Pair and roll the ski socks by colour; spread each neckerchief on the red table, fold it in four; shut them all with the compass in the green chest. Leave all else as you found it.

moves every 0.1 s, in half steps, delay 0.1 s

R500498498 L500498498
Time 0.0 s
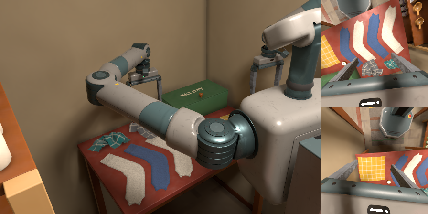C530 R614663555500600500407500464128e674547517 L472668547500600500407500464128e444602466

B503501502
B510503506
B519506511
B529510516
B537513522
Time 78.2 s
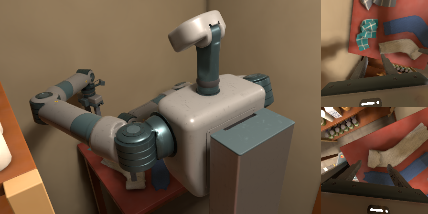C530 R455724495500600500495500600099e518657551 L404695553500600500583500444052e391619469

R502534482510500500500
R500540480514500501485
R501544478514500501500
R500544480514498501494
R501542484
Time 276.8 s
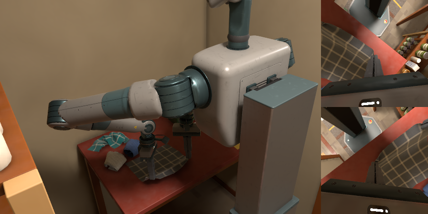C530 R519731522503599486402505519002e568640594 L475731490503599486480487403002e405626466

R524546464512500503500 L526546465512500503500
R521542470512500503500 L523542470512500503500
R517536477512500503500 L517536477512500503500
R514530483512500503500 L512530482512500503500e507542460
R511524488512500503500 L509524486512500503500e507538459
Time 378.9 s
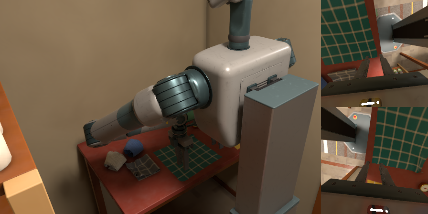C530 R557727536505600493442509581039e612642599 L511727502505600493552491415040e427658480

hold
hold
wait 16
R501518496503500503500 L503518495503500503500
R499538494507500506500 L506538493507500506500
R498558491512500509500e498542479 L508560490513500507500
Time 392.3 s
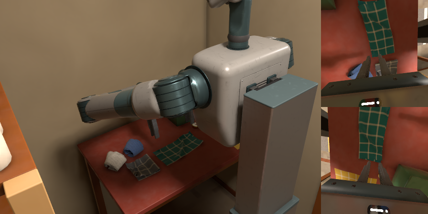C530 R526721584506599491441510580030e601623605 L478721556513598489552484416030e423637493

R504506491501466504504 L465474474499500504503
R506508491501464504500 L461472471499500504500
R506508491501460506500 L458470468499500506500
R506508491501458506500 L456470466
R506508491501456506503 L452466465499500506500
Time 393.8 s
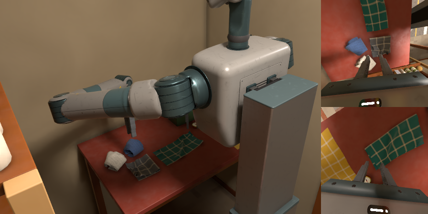C530 R530727580500600495400500500044e603623606 L450702536503599487553487416036e406622471

R506508491503454505500 L452466465e481470463
R506508491503456505500 L454466466499500504500
R506508491503460505500 L458468468499500504500
R506508491502462502503 L459470471499502506500
R506508491502464502500 L465474474
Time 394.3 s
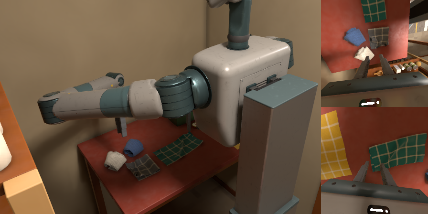C530 R531730578498600497405497468044e603623606 L440695529500599487553489416039e401616462

R506506493502468502504 L467476474497500503500
R505506495502472502500 L472480478499500504500
R505504495502476502500 L476482480
hold
L493492492
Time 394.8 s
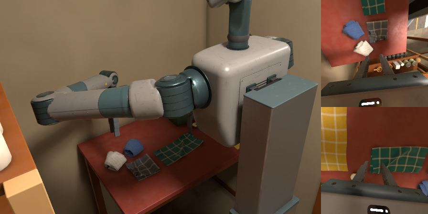C530 R532731577497600497415496447048e603622606 L433690524497599486553490416039e399613457

hold
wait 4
L502498500
hold
hold
hold
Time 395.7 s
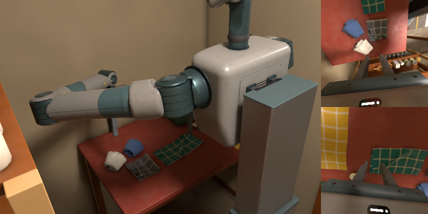C530 R532731577496600497417495445048e603622606 L432690523497599486553490416039e399612456

hold
R500512500e490502500 L502498498
R500526502
R499542504
R499548504
R500546502
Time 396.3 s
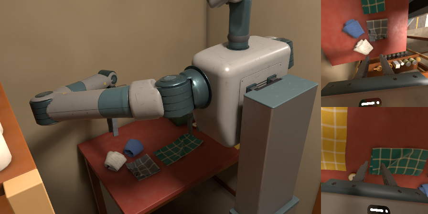C530 R532735577497600497417495445048e602624605 L432690524497599486553490416039e399612456

R498540502
R500532500
R502526500
R502518500
R500512498
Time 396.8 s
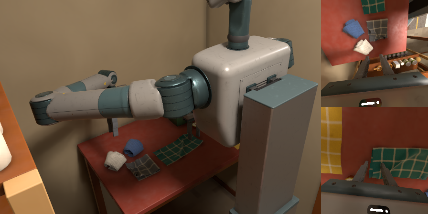C530 R531743578497600497417496445048e600629604 L432690524497599486553490416039e399612456

hold
R500502498
hold
hold
R499500496500500500497
R495500495500500500494
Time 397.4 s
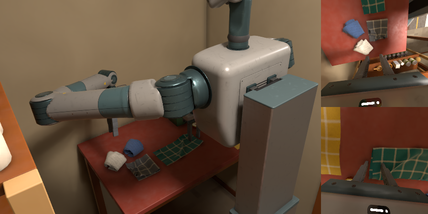C530 R531745578497600497417496445048e600630604 L432690524497599486553490416039e399612456

R493500492
R491500492500498502493
R491500492
R491500492500500502492
R491500492
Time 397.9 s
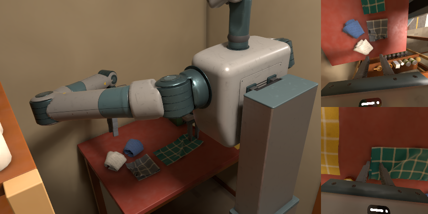C530 R530745577497600498417496444036e599630603 L432690524497599486553490416039e399612456

R493500492500500500493
R493500492
R495500495500500500494
R495500495
R497500495500500500494
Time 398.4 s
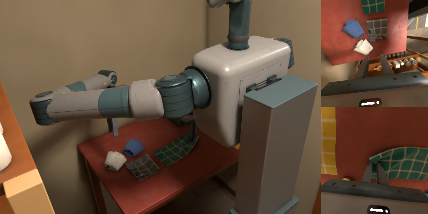C530 R528745576496600497417496444016e597631603 L432690524497599486553490416039e399612456

R495500495
R497500495500500500497
R497500495
R501500496500500500505
R500500498
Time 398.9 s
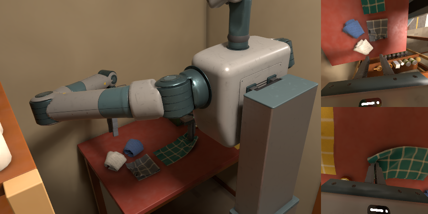C530 R527745575496600497417495444005e596631603 L432690524497599486553490416039e399612456

R502500498500500500497
R502500498500500500497
hold
R502500498500500500504
R502500498500500500495
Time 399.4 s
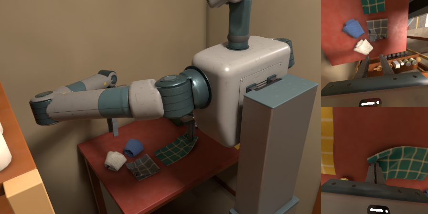C530 R527745575496600497417495444003e596631603 L432690524497599486553490416039e399612456

hold
hold
hold
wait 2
R500486498503500497500
R499472496506500493500
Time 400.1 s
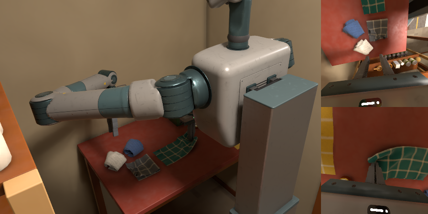C530 R527745575496600497417495444002e596631603 L432690524497599486553490416039e399612456

R495458495506500489500
R493450492507500487500
R490450490506500489500
R487450485508500490500
R480454479506500489500
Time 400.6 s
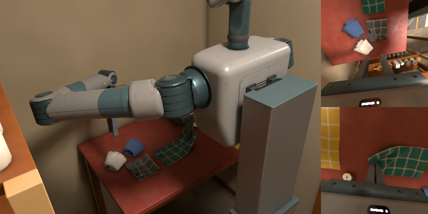C530 R525737574502600501417503444002e591627604 L432690524497599486553490416039e399612456

R474454476506500489500
R471460473506500489500e432476493
R468464470506500491500
R466468468508500490500
R462472465506500489500
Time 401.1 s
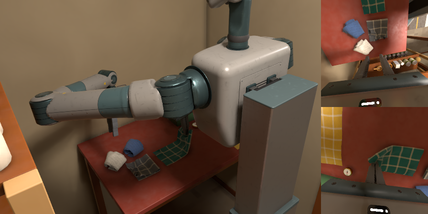C530 R519728568510599507418512445002e579622603 L432690524497599486553490416039e399612456

R461476465509500488500
R457480462509500488500
R456484460509500488500
R454488459509500488500
R454496459509500488500
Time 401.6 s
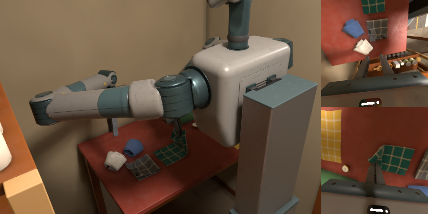C530 R510724561519597512419522446002e562621598 L432690524497599486553490416039e399612456

R454508457509500488500
R456520458509500488500
R454528459508498490500
R456532460508498490500
R459536462508500491500
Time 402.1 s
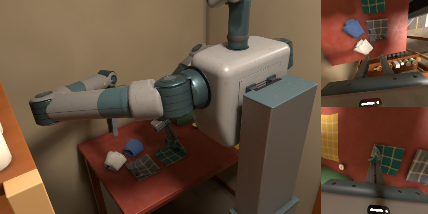C530 R501727553528594518422533447002e545625587 L432690524497599486553490416039e399612456

R464536468508500491500
R468538470506500493500
R471538473506500493500
R474538476506500493500
R478536479505500495500
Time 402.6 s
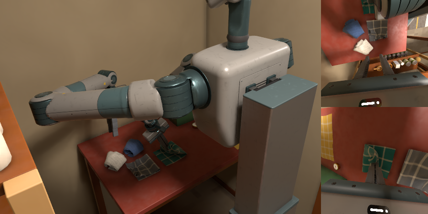C530 R493735546534591522424541449002e533632575 L432690524497599486553490416039e399612456

R481530482
R488518487502500498500
hold
hold
hold
